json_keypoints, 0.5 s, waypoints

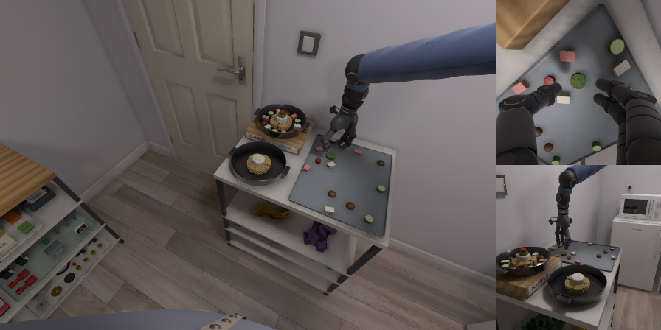R 922 -105 74, 0 0 -100, 65 -76 0, 58, tips 0 -41 177, 15 40 178, -15 40 178. Camera 133 22 741, 63 22 -75, 32 -95 0
{"arm": {"points": [921.8, -104.7, 193.7, 896.7, -74.9, 73.6, 947.4, -134.6, 73.7], "thumb": [0.0, -41.0, 176.8], "index": [15.2, 39.9, 177.9], "middle": [-15.2, 39.7, 178.1]}}

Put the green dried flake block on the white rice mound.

{"arm": {"points": [920.5, -103.8, 154.7, 899.3, -78.6, 34.6, 942.2, -129.2, 34.8], "thumb": [0.0, -33.3, 176.3], "index": [15.2, 34.9, 177.9], "middle": [-15.2, 33.4, 178.1]}}
